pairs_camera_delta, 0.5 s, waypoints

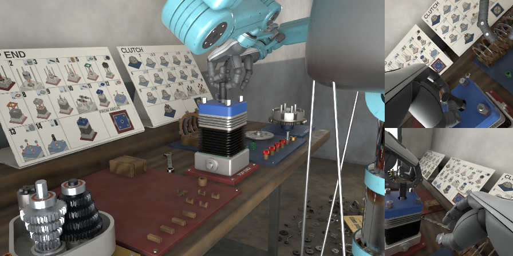R 135 -132 1097, -13 95 -27, -98 -16 -9, 21, tips 15 29 125, 21 65 125, 4 65 125. L 78 -99 936, -1 97 23, 83 13 -53, 6, tips 18 -32 107, 19 -61 108, 6 -45 63. Base. Camera 340, -1 -97 -23

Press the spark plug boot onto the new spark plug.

R: position x=+0 y=+0 z=+0 rotation rx=+0.2 ry=+0.1 rz=+0.0 grip=-1 thumb thumb_x=+1 thumb_y=+1 thumb_z=+0 index index_x=+0 index_y=+0 index_z=+0 middle middle_x=+0 middle_y=+0 middle_z=+0 | L: position x=+0 y=+10 z=+2 rotation rx=+0.3 ry=+0.1 rz=-0.5 grip=-6 thumb thumb_x=+0 thumb_y=-10 thumb_z=-5 index index_x=+1 index_y=+11 index_z=-6 middle middle_x=+0 middle_y=+0 middle_z=+0 | base forward=+0 left=+0 turn_left=+0.0
